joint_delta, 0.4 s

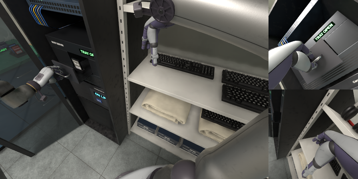R joints -38 -5 96 -44 76 50, 395 -243 299, 0 0 -100, 97 -23 0, 106, tips 16 -12 136, 28 115 137, 6 116 138, -18 116 134. L joints 10 48 62 87 50 -124, 734 164 67, 60 -51 -61, -39 48 -79, 0, tips 17 -45 136, 23 -56 137, 6 -57 136, -13 -61 133. Camera 45 -31 516, 64 -27 -72, -38 -92 0

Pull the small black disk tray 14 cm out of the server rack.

R499500501499500500500 L529465545498527486500t503474488i498514493m500504498r500505498
